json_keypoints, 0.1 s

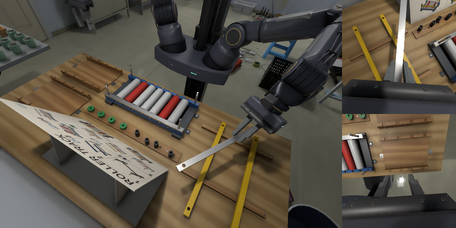R 423 -382 1063, 0 0 -100, 3 -100 0, 45. L 529 361 955, 43 -26 -87, -52 -85 0, 17. Camera 878 279 1372, -57 -27 -77, -50 86 7
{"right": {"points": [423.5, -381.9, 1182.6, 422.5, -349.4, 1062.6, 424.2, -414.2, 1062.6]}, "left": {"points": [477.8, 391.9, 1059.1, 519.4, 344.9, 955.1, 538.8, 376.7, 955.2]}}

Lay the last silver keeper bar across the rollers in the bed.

{"right": {"points": [423.5, -382.2, 1182.6, 422.5, -349.7, 1062.6, 424.2, -414.5, 1062.6]}, "left": {"points": [463.8, 348.1, 1065.3, 502.7, 301.3, 961.4, 515.8, 316.9, 961.2]}}
